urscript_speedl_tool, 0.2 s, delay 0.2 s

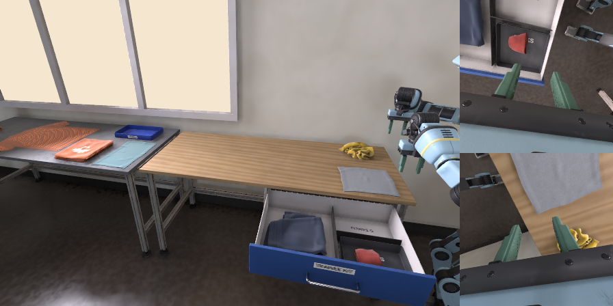R 895 556 1351, 0 100 0, -92 0 40, 51. L 724 558 946, 0 100 -1, 96 0 -29, 49. Base. Camera 1031, -1 44 90, 100 3 0

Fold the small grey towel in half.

speedl(in_tool([0.000, 0.000, 0.000, 0.00, 0.00, 0.00]), a=5) # right
rq_move(137) # right
speedl(in_tool([0.000, 0.000, 0.000, 0.00, 0.00, 0.00]), a=5) # left
rq_move(141) # left
set_base([0.013, -0.050, 0.04])
